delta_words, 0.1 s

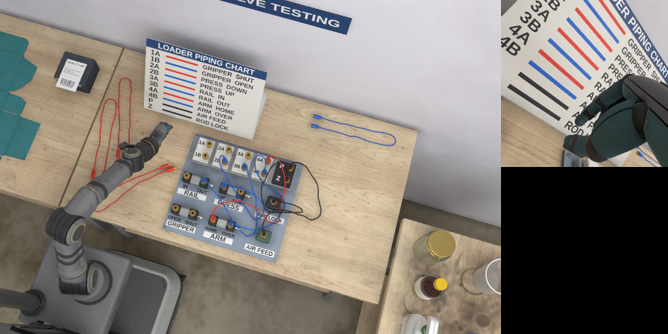R -262 1854 682, 19 94 28, 51 -34 79, 6, tips 13 26 104, 13 53 106, 5 36 62. Base. Camera 1957, 2 96 29, 100 -2 0

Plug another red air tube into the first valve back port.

R right 23 down 13 near 8 tipaway 18 cw 37 tipleft 14 close 1t500500500i499500500m500499500 B500500500
